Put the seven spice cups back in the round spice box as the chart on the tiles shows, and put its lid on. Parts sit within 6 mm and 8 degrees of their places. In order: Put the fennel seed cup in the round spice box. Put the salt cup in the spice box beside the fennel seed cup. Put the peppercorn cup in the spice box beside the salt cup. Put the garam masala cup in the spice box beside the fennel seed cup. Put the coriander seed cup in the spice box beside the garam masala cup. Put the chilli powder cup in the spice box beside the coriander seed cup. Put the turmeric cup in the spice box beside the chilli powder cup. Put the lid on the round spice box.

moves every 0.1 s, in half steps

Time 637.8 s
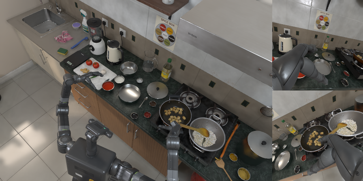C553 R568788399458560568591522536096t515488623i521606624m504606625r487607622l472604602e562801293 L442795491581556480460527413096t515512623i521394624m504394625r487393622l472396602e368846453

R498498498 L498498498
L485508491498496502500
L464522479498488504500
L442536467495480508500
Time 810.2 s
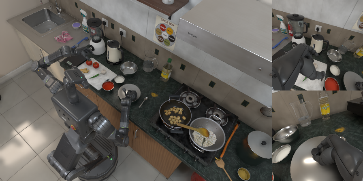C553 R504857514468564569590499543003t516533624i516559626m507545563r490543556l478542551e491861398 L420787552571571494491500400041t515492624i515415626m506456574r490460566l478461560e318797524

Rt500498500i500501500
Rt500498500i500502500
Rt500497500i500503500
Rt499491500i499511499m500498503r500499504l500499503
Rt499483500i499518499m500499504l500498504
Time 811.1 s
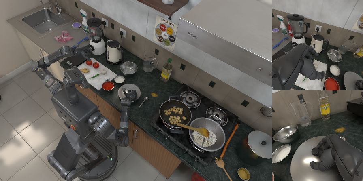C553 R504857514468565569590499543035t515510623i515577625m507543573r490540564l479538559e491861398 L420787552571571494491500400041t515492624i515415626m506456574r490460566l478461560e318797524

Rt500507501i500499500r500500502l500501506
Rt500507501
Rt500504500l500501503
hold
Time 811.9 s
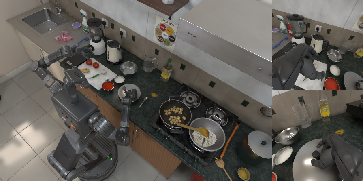C553 R505851513468565569590500543027t516518624i515576625m507544574r490540566l478539564e493860400 L421787552571571494491500400041t515492624i515415626m506456574r490460566l478461560e318796524

R536434473l501499497
R558432455500502500500
R569432439498504500500l500500498e561468469
R574430430498504500500
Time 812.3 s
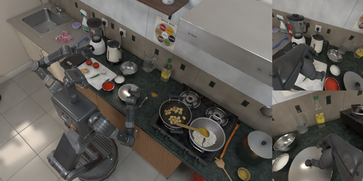C553 R516838504469565569591500541027t516518624i515576625m507544574r490540566l479538561e502856397 L420787552571571493491500400041t515492624i515415626m506456574r490460566l478461560e318797524

R568430427496506500500
R562428425496508500500l500501499
R556424424496508498500
R550424426496508498500
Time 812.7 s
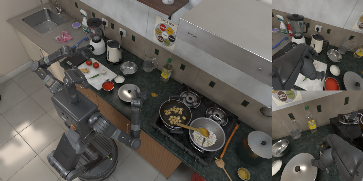C553 R528823489473567569593500536027t515518624i515576625m507544574r490540566l478539560e513848390 L420787552571571493491500400041t515492624i515415626m506456574r490460566l478461560e319797524

R544422425496508498500
R541418421496508500500
R535414421496508500500
R529412420496508500500
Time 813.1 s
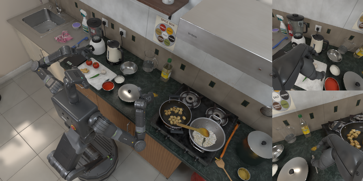C553 R536807473478569569595500531027t515518624i515576625m507544574r490540566l478539560e522839385 L421787552571571493491500400041t515492624i515415626m506456574r490460566l478461560e318797524

R518414423496508500500e544436474
R512412423496508500500e546416448
R502424432e538410429
R495442443498502500500e524422428
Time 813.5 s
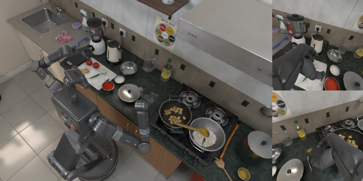C553 R538791458481570569597500526027t515518624i515576625m507544574r490540566l478539560e530824376 L421787552571571494491500400041t515492624i515415626m506456574r490460566l478461560e319797524

R493464463e510450449
R497484484
R500496498
hold
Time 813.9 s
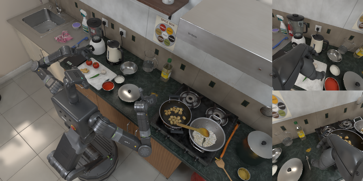C553 R537788455481571568597500526027t515518624i515576625m507544574r490540566l478539560e531817369 L421787552571571494491500400041t515492624i515415626m506456574r490460566l478461560e318797524

hold
hold
hold
hold
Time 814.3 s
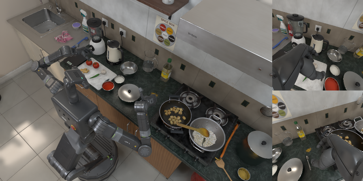C553 R537788455481571568596500526027t515518624i515576625m507544574r490540566l478539560e531817369 L421787552571571494491500400041t515492624i515415626m506456574r490460566l478461560e318797524

hold
hold
hold
hold
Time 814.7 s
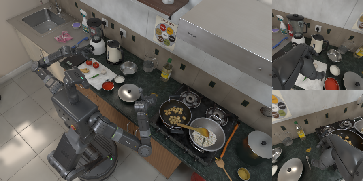C553 R537788455481571568596500526027t515518624i515576625m507544574r490540566l478539560e531817369 L421787552571571494491500400041t515492624i515415626m506456574r490460566l478461560e318797524

done
